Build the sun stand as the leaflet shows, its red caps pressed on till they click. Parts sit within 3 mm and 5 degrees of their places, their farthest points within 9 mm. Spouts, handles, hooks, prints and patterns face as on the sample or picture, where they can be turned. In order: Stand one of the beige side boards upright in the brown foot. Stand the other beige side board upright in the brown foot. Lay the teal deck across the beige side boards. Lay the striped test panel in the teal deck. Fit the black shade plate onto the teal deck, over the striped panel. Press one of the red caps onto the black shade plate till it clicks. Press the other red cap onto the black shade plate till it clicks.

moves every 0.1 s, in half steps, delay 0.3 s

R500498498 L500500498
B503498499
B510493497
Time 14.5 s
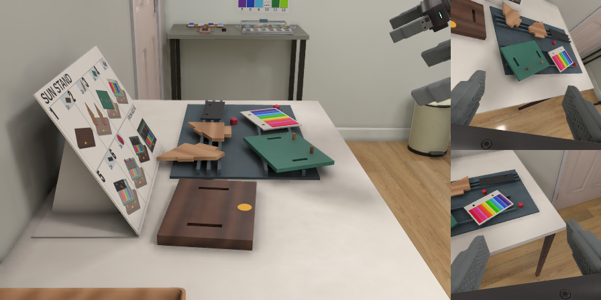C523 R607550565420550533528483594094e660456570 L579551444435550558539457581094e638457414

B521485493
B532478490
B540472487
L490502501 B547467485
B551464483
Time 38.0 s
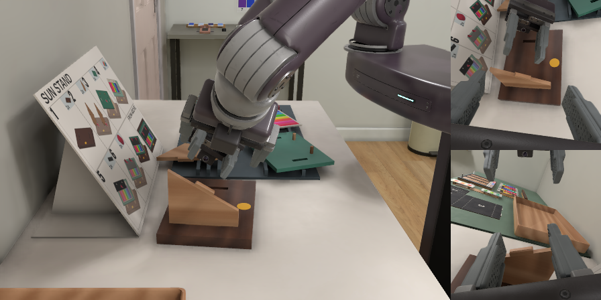C523 R493582432489499401414450510052e529522504 L496568412485568572594531490094e557497403

hold
R482498500509508502540
R456502498518518506540
R433500502527528510539
R421498507534534512500
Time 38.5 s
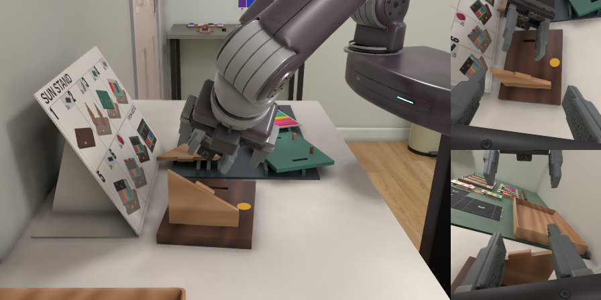C523 R493582432489500401414450509052e530521504 L496568411485568572594531490094e557498403

R420496518540538511500 L502498501
R427494530541538508500
R437492544542538504500
R446490555545538499500
R456490562546536495500
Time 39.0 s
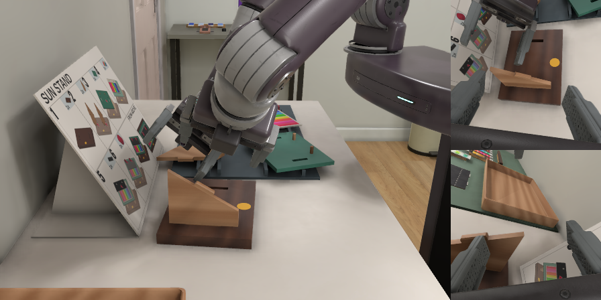C523 R474582434462525411422439516094e532510504 L496568411485568572594531490094e557498403

R466490570545534491500
R478490579546532485500
R488492585545530481500
R496496583540526478500
R505500579537522474500
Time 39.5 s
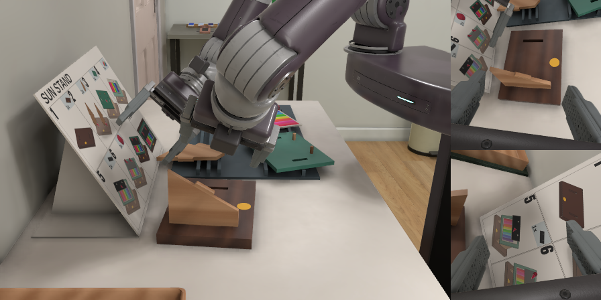C523 R462580449441556442425435514094e538495505 L496568411485568572594531490094e557498403

R512504575532518471500
R518508572529516468500
R526516572528516464500e459460494
R539528575528514456500
R550534568523512451500
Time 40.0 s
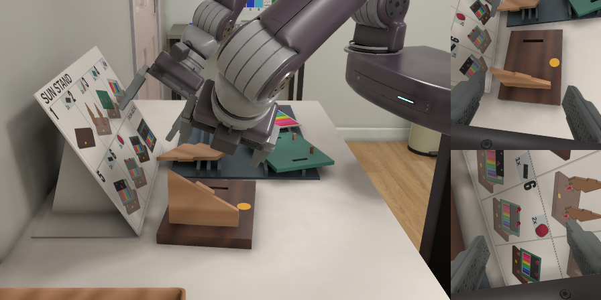C523 R462580469449582476414449510094e533479504 L496568411485568572594531490094e557498403

R555544556518508448500
R551548541512506450500
R543542524506502459500
R528528514502502475500
R516512506501500487500
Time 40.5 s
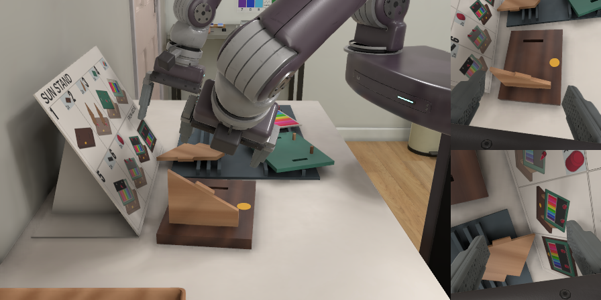C523 R473589485485599498402485512094e525482505 L496568411485568572594531490094e557498403

R507502502
R502498501500500500500
hold
R502506501500500500460
R504522501501502496460
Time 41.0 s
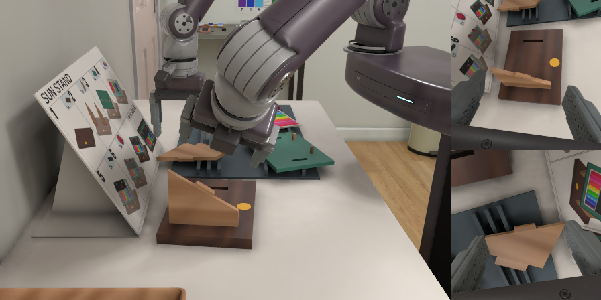C523 R478594488501600500401501512094e523486505 L496568411485568572594531490094e557498403

R504538499500502492472
R504546499500504490500
R504546499500502492500
R504538501501502496500
R504528501
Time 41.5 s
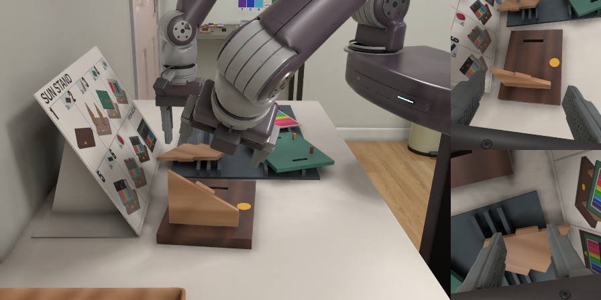C523 R478599487505600500401505514051e519492504 L496568411485568572594531490094e557498403

R502522501500500500500
R500516502
R501506504
R503500505
hold
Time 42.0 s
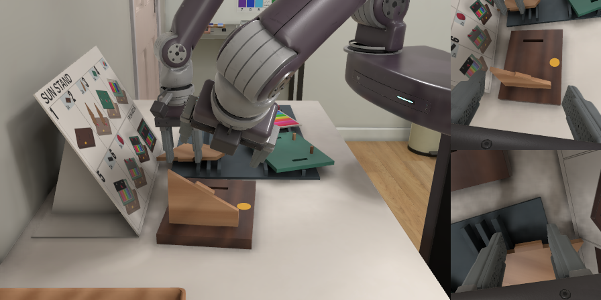C523 R479608487509600501401509515051e516498503 L496568411485568572594531490094e557498403

hold
hold
R500498502500500500460
R500498502500500500460
R500498502500500500466
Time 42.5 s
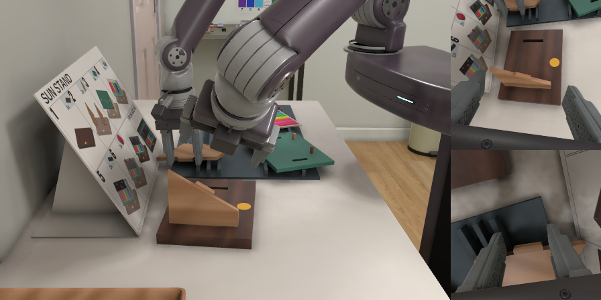C523 R479609488509600500401509515051e516498503 L496568411485568572594531490094e557498403

hold
R500488502
R500470502
R502456501
R504450501
R504460501
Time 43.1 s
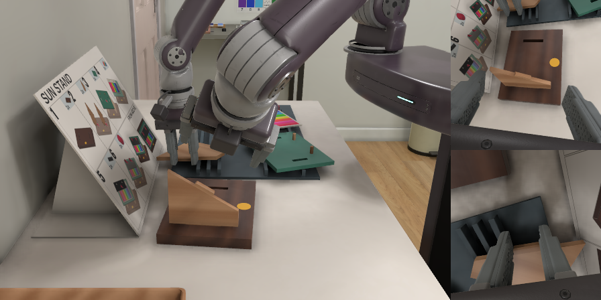C523 R479607488509600500401509515033e517496504 L496568411485568572594531490094e557498403

R502478501
hold
R500498500
hold
R503494495497500505500 L503498512
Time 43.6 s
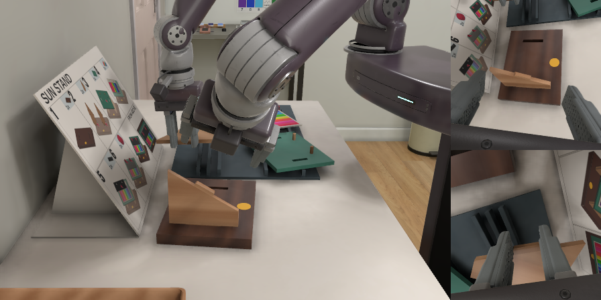C523 R479599488509600501401509515033e519491505 L496568411485568572594531490094e557498403

R509488485493502514500 L506498532
R516480471490502525500 L508498558
R519470458484502535500 L510498582
R522464449481502542500 L510498599
R526460446478502543500 L511498602
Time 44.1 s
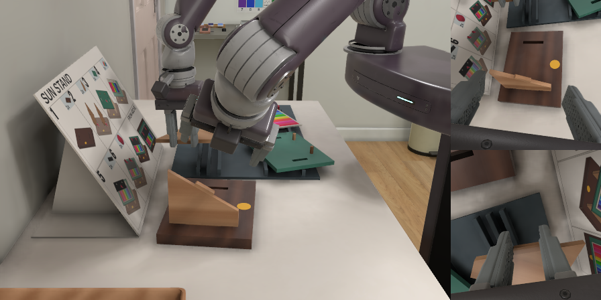C523 R480598486502600497401503516033e523486504 L497568416485568572594531490094e558495407

R521462452477500539500 L509498588
R514468466480500528500 L507498560
R508478475484500518500 L505498536
R509482479483498516500 L505498528
R514482480483496516500 L504498524
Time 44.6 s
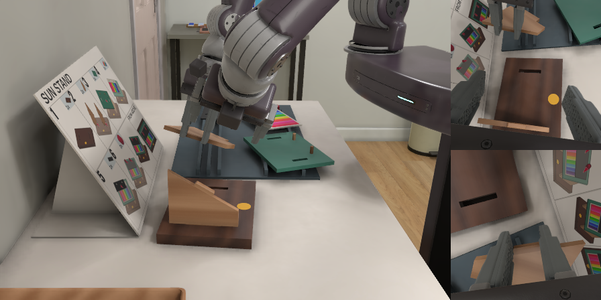C523 R485589473467593481406471519033e538476503 L499568439485568571594531490094e560489418

R516482480481496515500 L503498520
R516482480479494514500 L504498516
R514486482480494511500e548540529 L503498512
R508492490487496507500e517510512
Re496494499
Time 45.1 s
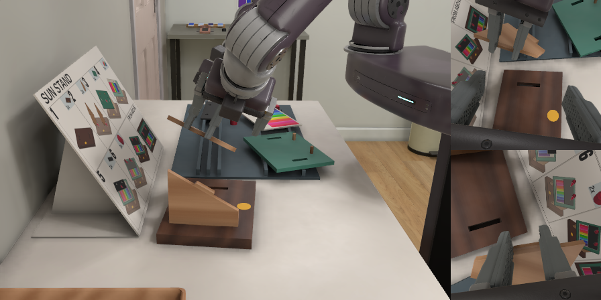C523 R487584467455582466411461523033e558489513 L499568445485568572594531490094e561488421

hold
R502500501500500500500
R505498503
hold
hold
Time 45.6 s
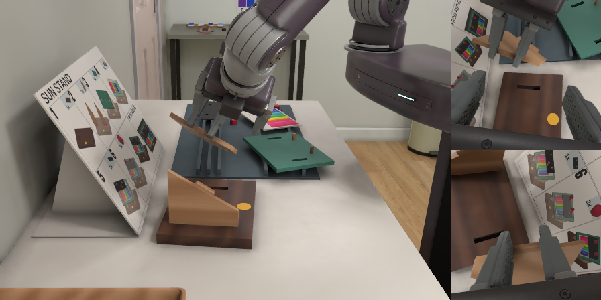C523 R487583465452578459412459524033e560490514 L499569446485568572595531490094e560488422

hold
R502500500
hold
hold
hold
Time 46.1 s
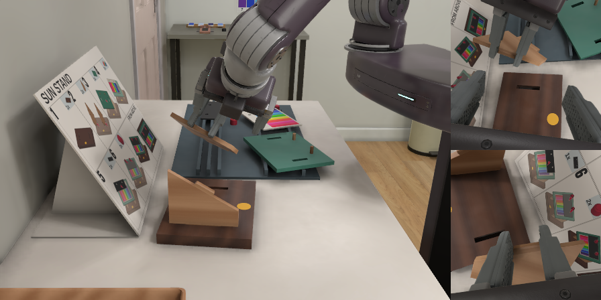C523 R488583465452577459412458524033e560490514 L499569446485568572594531490094e560488422

R500500518512504505500
R498500535526510512500
R498498542531512517500
R500496541529512518500
R501494537526508522500e511498493
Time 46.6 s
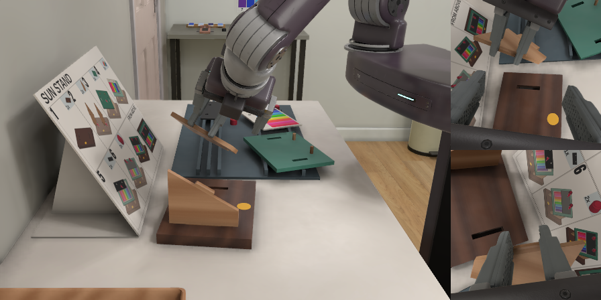C523 R487583469448579467415453523033e560489514 L499569446485568572594531490094e560488422

R501494531525504525500e510500491 Le500504500
R501492522522502530500e507504488
R502490516518500531500e505506488 Le500502500
R504490507508492533500e504508493 Le500504500
R505490497499484531500e501508498 Le500506500
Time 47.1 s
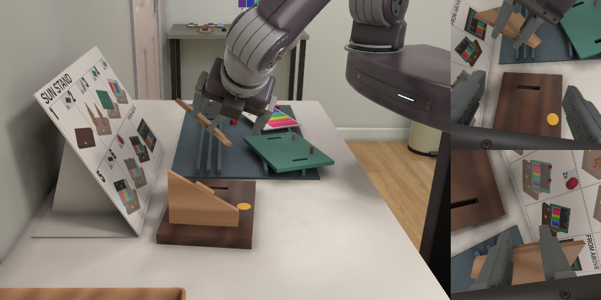C523 R487582477431571488428432514033e563487511 L499568446485568572594531490094e560488422

R507490488495478528500e498510500 Le500504500
R509490485492476525500e494510501 Le500504500
R510490481486474520500
R511492479483474516500
R511494479480472511500
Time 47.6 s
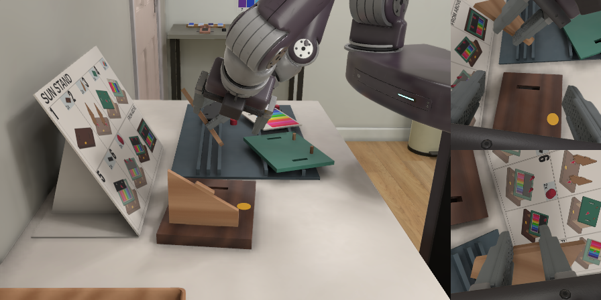C523 R488580476417551477447416505033e563490511 L499568446485568572595531490094e561488422

R511494479479470505500
R511494479478470503500
R509494477478472501500
R509494479477472498500
R510496481476472496500
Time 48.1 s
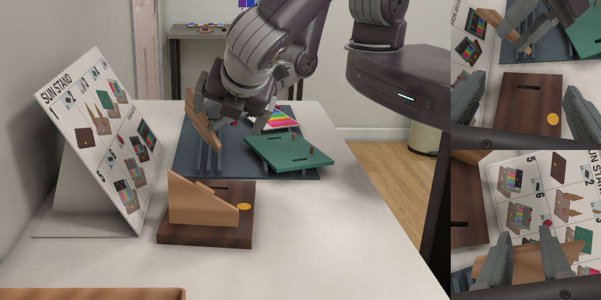C523 R491578470422537449452412509033e558492513 L499568446485568572594531490094e561489422

R510496483478472493500
R508496484477472491500
R508496484479474491500
R508496484479474489500
R509496485478474487500
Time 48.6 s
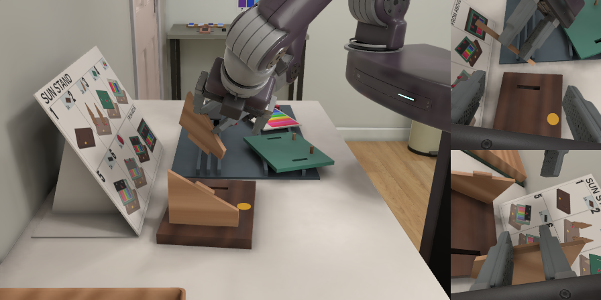C523 R493577464440527425445418515033e550497516 L499568446485568572594531490094e561489422

R507496488480476486500
R507496488480476484500
R508496490479476482500
R508496490479476482500
R508496490481476482500
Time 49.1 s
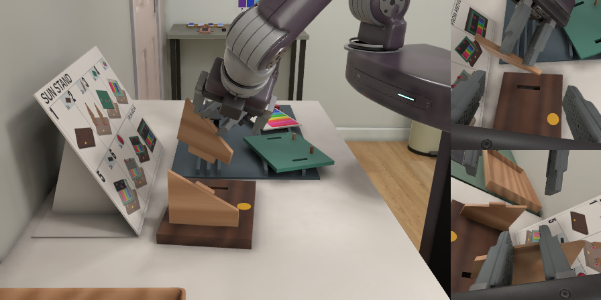C523 R494577460461517409432429516033e542503519 L499568446485568572594531490094e561488422

R506498490481476482500
R504500493483478482500
R498514492486482483500
R494528491488486486500
R495524495492492494500
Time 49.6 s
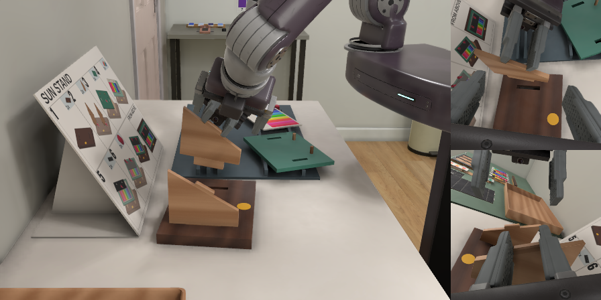C523 R496576458484505401418444511033e533511520 L499569446485568572594531490094e561488422

R500508498498498499500
hold
hold
hold
hold
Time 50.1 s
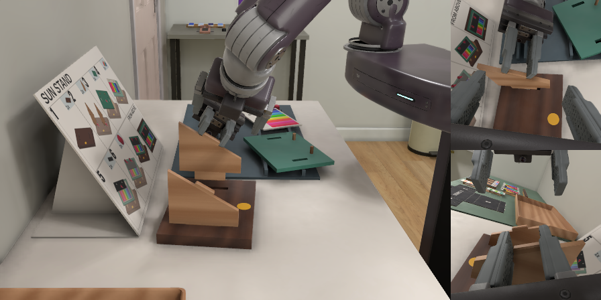C523 R495580456490500400414450508033e529518520 L499569446485568572594531490094e561488422

R500498500
hold
hold
R503506503
R505514505500502500500
R506518507501502498500
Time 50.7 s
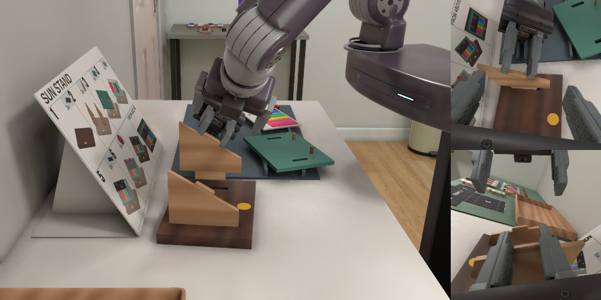C523 R494580456490500400414450508033e529518520 L499569446485568572594531490094e561488422

R506516507
R505510505
R502504501
hold
hold
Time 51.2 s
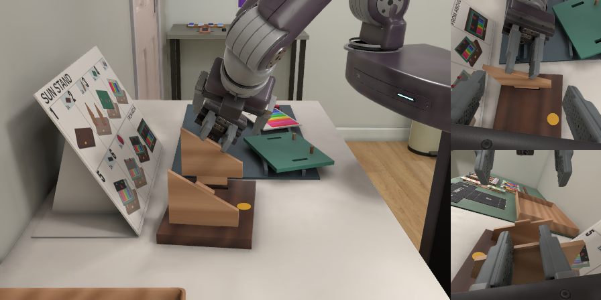C523 R495584457489501401413451509033e528521520 L499569446485568572594531490094e561488422

hold
R502500500
R502504500498502500500
R502506500
R502508500
R502510500
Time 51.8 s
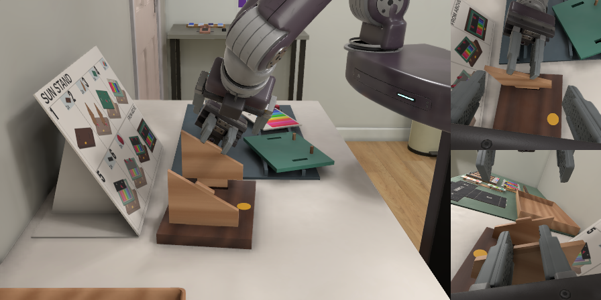C523 R495585457489500401413451509033e528522520 L499568446485568572594531490094e561488422

R502510500
R502512500
R502516500
R500518500
R500496500502500500500
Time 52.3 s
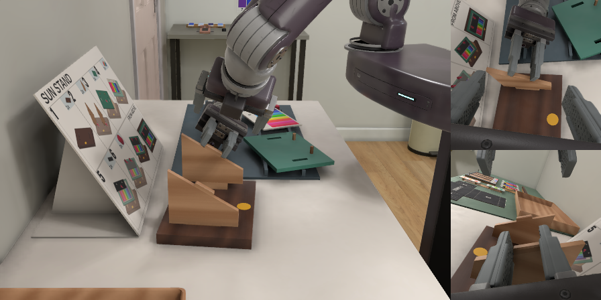C523 R495587457489499401414451510033e528524520 L499568446485568572594531490094e561488422

hold
hold
hold
R504496501
hold
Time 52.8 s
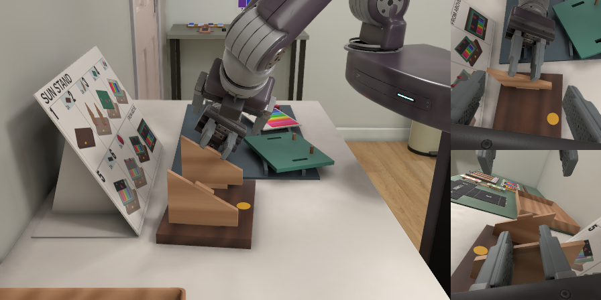C523 R495587457489500401413451509033e527524520 L499569446485568572595531490094e561489422

hold
R502504501502500500500
R502510501
R502514501504500499500
R502522501
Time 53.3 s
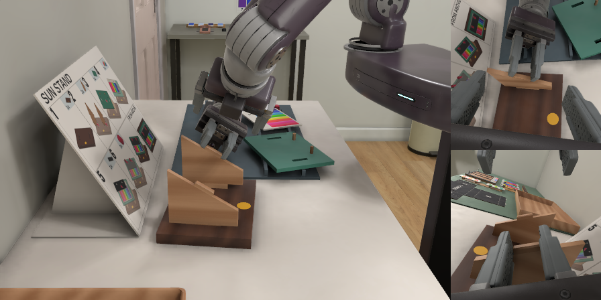C523 R495588457489500401413451510033e528524520 L499569446485568572594531490094e561488422

R503528503505500497500
R501528504
R503522503507500496500
hold
hold
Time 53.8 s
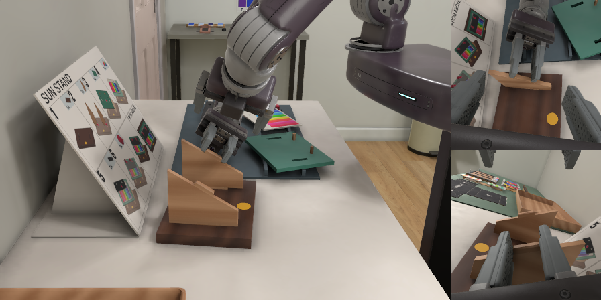C523 R495590458489499401413451510033e527527520 L499568446485568572594531490094e561489422

hold
R500520502507500494500
R501524504
hold
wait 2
R502518501
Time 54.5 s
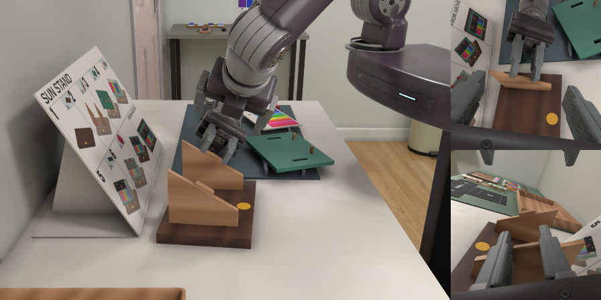C523 R495590458490498401413451510033e526528520 L500568446485568572594531490094e561489422

R502512501505500497500
R502506501501500498500
R502502501500500500519
R502500501
hold
hold
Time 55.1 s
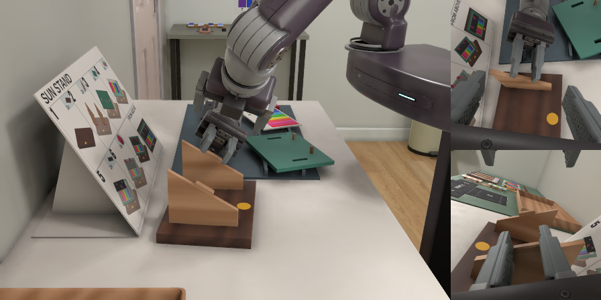C523 R495590458490498401413451510033e527527520 L499569446485568572594531490094e561489422

R505498503
R505496513
R504490526
R504472534
R504456534
